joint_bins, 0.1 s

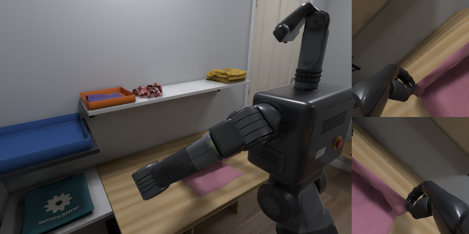R joints 25 42 -58 121 1 -70 62, 421 -136 896, 22 3 -98, 97 11 22, 0, tips 16 42 122, 21 57 125, 5 57 125, -13 52 122, -28 55 109. L joints 43 46 -78 120 3 -69 76, 428 133 896, 21 -3 -98, -97 11 -22, 0, tips 15 -42 123, 21 -57 126, 4 -55 125, -13 -50 122, -28 -53 109. Torso joints 390. Base. Camera -305 628 1493, 81 -47 -35, -52 -85 -5

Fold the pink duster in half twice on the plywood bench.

121 128 127 130 118 127 132 0 128 128 128 128 128 128 128 128 128 128 128 128 128 128 128 122 129 127 130 119 127 133 0 128 128 128 128 128 128 128 128 128 128 128 128 128 128 128 128 128 128 128
